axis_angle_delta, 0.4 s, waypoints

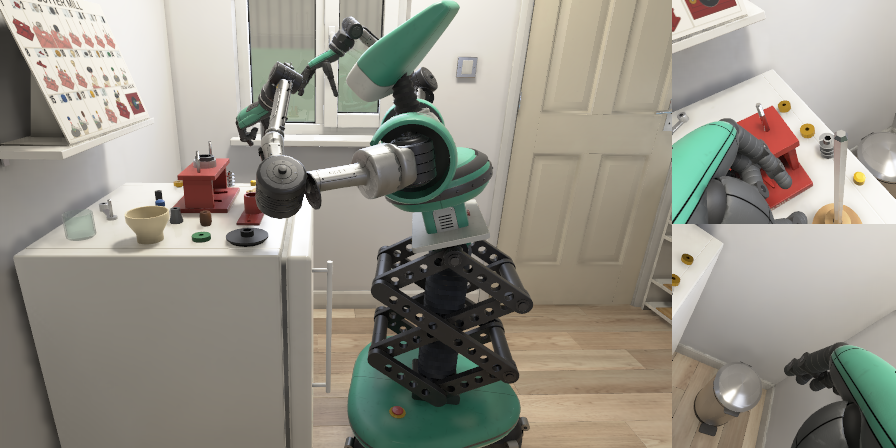R 407 -303 1114, 0 0 -100, 100 0 0, 96, tips 15 -12 123, 21 106 124, 4 106 125, -13 107 122, -28 104 102. L 507 25 1004, 2 -43 -90, -100 -4 0, 11, tips 15 -28 124, 16 -66 125, 6 -43 74, -10 -40 66, -21 -39 60. Base. Camera 105 1184 1219, 15 -93 -35, -99 -16 2

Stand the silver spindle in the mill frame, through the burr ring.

right position: 0.0 -0.1 0.0
left position: 0.1 -4.0 -1.8; rotation: 0.48 0.66 0.58 0.3; gripper: 0.9; thumb: 0.0 -0.3 0.0; index: 0.0 0.3 0.1; middle: 0.0 0.0 0.0; ring: 0.0 0.0 0.0; little: 0.0 -0.1 0.0
